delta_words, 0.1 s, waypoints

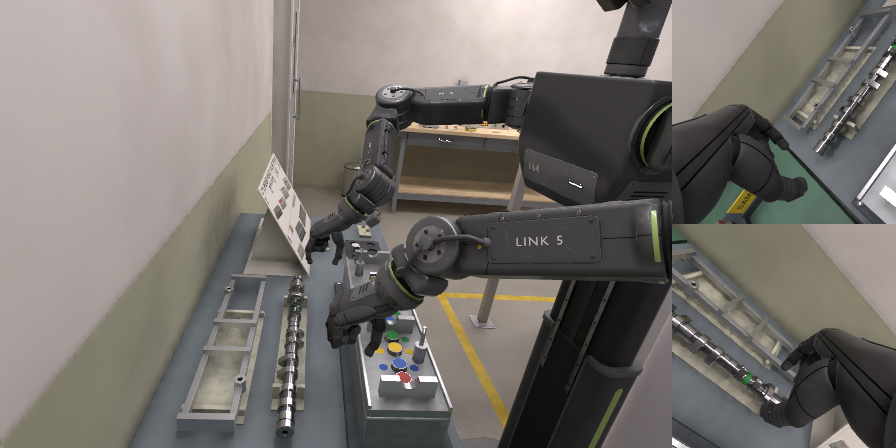R 6 419 765, 1 100 1, -100 1 -5, 27, tips 12 13 104, 13 69 105, 5 37 62, -8 34 55, -18 33 50. L 53 369 431, 2 100 0, 97 -2 -23, 22, tips 13 -15 105, 13 -63 105, 5 -36 62, -9 -34 55, -18 -33 50. Base. Camera 1454, 3 40 92, 100 -8 0

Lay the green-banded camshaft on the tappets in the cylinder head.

R left 25 down 14 away 1 tipaway 0 close 3t500499500i500496500m500500499r500500500l500499500 L left 31 down 20 away 26 ccw 8 tipleft 1 close 9t500502500i500499500m501500500r501500500l501501501 B500500500
